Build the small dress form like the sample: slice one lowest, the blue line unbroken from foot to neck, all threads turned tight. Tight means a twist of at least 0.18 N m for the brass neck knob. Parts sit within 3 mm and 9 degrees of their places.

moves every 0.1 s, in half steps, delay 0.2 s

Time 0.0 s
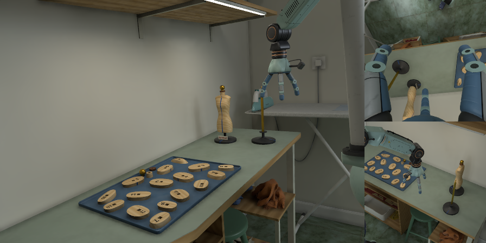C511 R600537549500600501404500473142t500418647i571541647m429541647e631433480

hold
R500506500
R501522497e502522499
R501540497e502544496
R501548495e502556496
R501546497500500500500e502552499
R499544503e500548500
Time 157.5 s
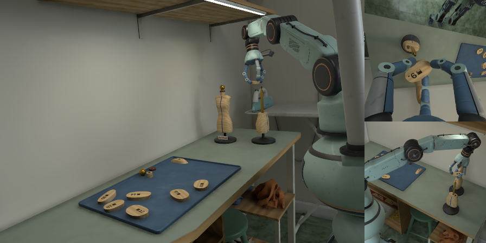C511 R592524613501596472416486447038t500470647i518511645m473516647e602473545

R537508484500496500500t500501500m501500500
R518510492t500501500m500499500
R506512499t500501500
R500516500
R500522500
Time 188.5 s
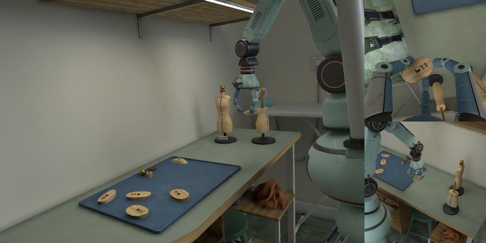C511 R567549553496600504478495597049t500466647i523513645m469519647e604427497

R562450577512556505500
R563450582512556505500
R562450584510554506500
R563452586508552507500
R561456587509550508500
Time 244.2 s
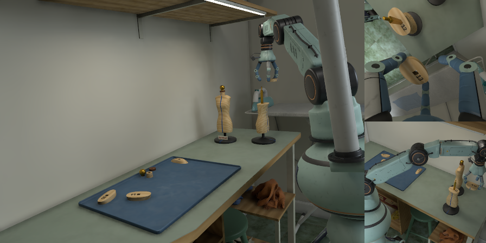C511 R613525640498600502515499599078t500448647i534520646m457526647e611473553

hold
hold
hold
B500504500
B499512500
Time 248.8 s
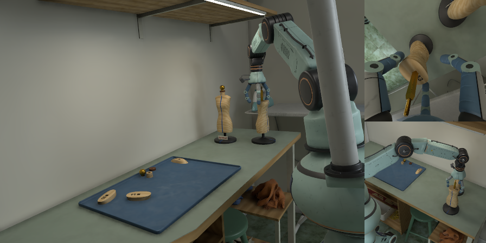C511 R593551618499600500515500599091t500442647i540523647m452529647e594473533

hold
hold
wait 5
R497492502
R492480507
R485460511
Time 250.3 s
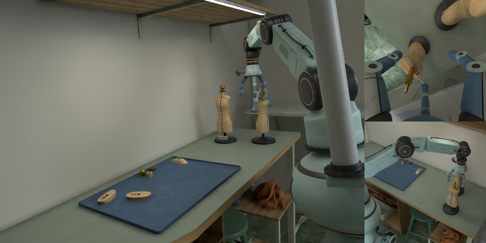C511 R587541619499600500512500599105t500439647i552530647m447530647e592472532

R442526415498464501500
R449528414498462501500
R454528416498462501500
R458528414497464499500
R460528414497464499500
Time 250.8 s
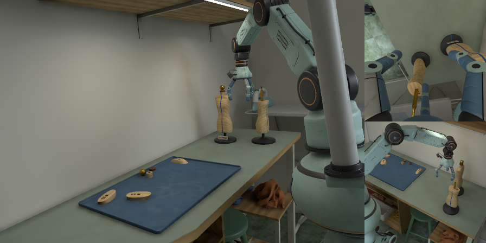C511 R570544599499600500479500598106t500439647i553531647m447530647e583456517

R463528415498462501500
R463526415498462501500
R462526413498464501500
R462526413498464501500
R461526412498462501500
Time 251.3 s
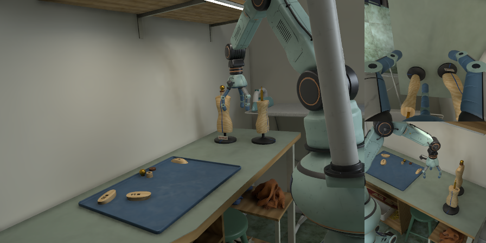C511 R559551575500600499446501584106t500439647i553531647m447530647e579446502

R461526412498464501500
R458526411498464501500
R456526410498462501500
R453524409498464501500
R448524410498466501500
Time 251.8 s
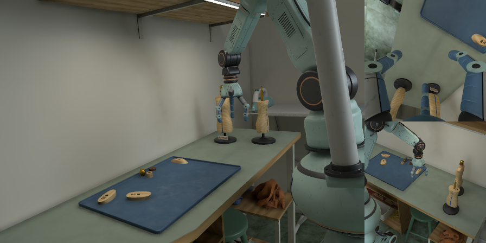C511 R548559550500600499420501560106t500439647i553531647m447530647e576441490

R444524410498464501500
R443522413498466501500
R440522415498468501500
R435520418499470503500
R429518421498470504500
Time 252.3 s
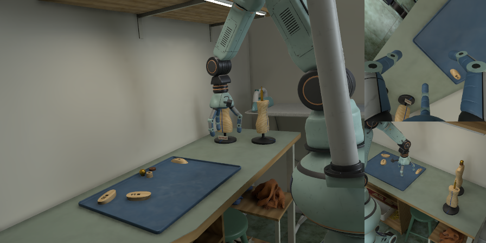C511 R534566525500600499404501529106t500439647i553531647m447530647e572439482

R427516424497472502500
R422516427498472501500
R417514432498474501500
R414512434498476501500
R412512439499476503500
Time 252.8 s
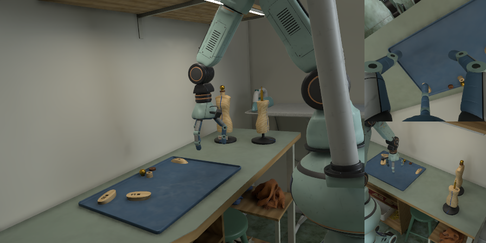C511 R517570505500600498400500504106t500439647i553531647m447530647e563441478

R411512440499478503500
R408512444498480501500
R407512447498480501500
R406514448499482503500
R405516451499484503500
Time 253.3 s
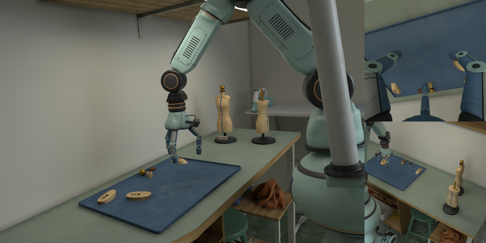C511 R490574486501600498402500479106t500439647i553531647m447530647e548448473

R406522452498484501500
R409526453498486501500
R418534457499488503500
R430538462499488503500
R456534475499492503500
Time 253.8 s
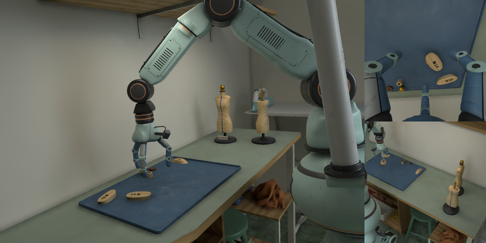C511 R465579472501600497407500464106t500439647i553531647m447530647e532462468

R478524485499496503500
R493512492
R499504498
hold
hold
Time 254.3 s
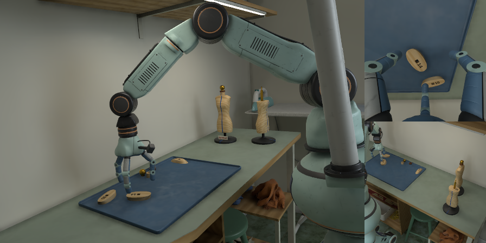C511 R454586465500600497409499458106t500439647i553531647m447530647e523472465

R500522500
R502544499
R502552499
R500546500
R500534500
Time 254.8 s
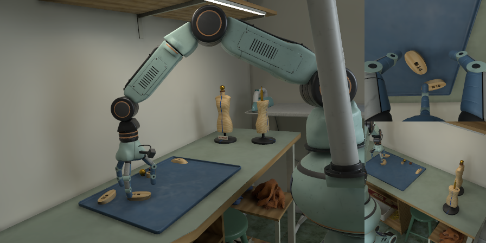C511 R454590465500600497409499458106t500439647i553531647m447530647e522475465

R500522500
R500514500
hold
R500502500
Rt500506500i495497500m504498500
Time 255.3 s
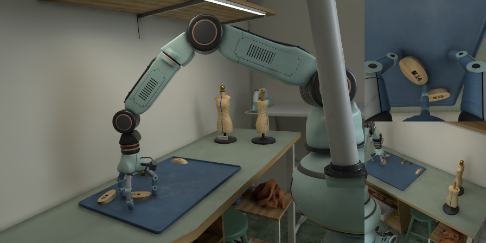C511 R454600465500600497409499458106t500439647i553531647m447530647e519480465

Rt500513500i490494500m509495500
Ri490494500m509495500
Rt500503500i491495500m504498500
Rt500497500i499499500m503496500
Rt500499500i498498500m506493500
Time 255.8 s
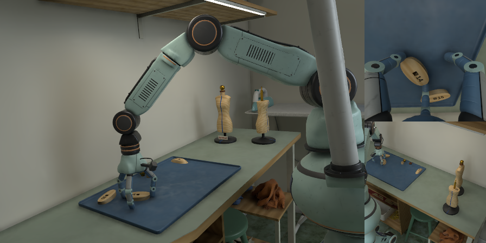C511 R454600465500600497409499458090t500447647i544526647m452530647e519480465

Rt500502500
Rt500508499i495497499m508494499
Rt500509499i495497499
Rm506494499
Rm505491500
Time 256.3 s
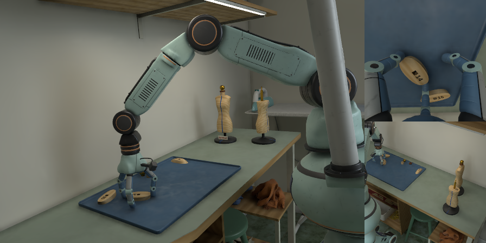C511 R454600465500600497409499458086t500445647i540523646m455528647e519480465

R500498500t500506500
R500486500
R503468501
R519446505500504500500
R539432512500508500500
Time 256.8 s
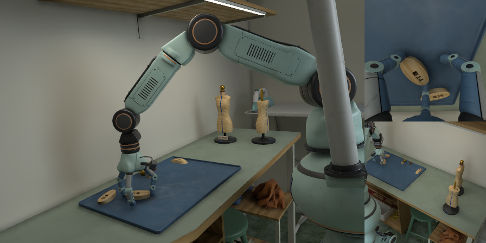C511 R454598465500600497409498458084t500446646i537521646m454528647e519479465

R564432523500514500500
R582444531501520497500
R590454536501524497500
R590460541501524497500
R590462545501526497500
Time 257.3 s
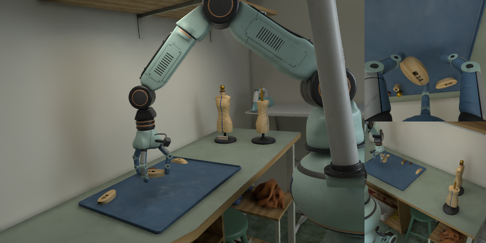C511 R469582471499600497405498470084t500446646i537521646m454528647e532462468

R592464549501528497500m506490499
R589468551500528500500
R588470553502528499500
R587470559501530497500
R582470564501530497500
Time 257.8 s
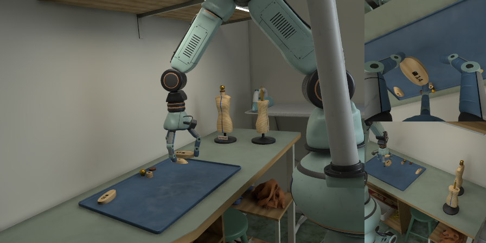C511 R494572484498600498400498495085t500446647i537521646m453527647e551447472

R579470566501530497500
R576470569501532497500
R574470573501532497500
R569472576502532499500
R566472580502532499500
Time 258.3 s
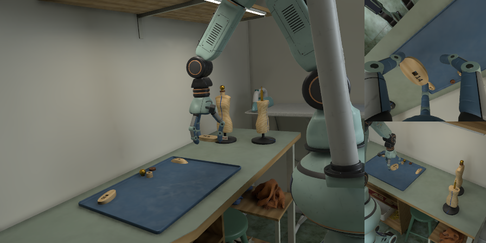C511 R516564502499600498403499525085t500446647i537521646m453527647e568438474

R567472581501532497500
R565470582501534497500
R562470584502534499500
R560472585502532499500
R560472585502532499500
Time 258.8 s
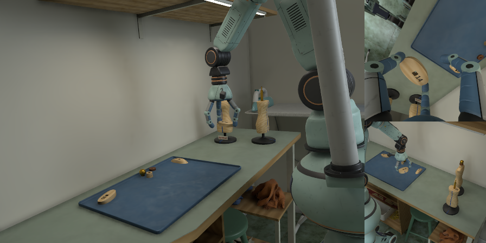C511 R535556524498600498415499553085t500446647i537521646m453527647e577435475

R561472587502534499500
R562472584501532497500
R562472584501532497500
R562470584502532499500
R563470582502532499500
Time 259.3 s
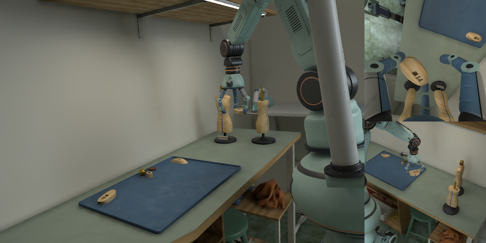C511 R552548547498600499436499577085t500446647i537521646m453527647e581436481

R566470580502532499500
R567472577502530499500
R569470576502530499500
R569470573502528499500
R574470573502528499500
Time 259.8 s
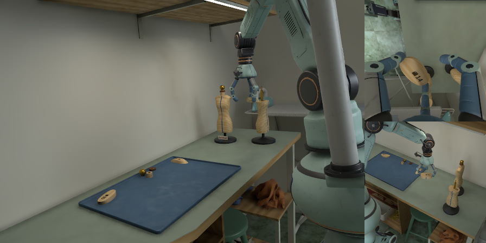C511 R570539570497600500461499592085t500446647i537521646m453527647e584439491

R573470571502528499500
R572468574500528500500
R569470576500526500500
R565472578502524499500
R556474586502524499500
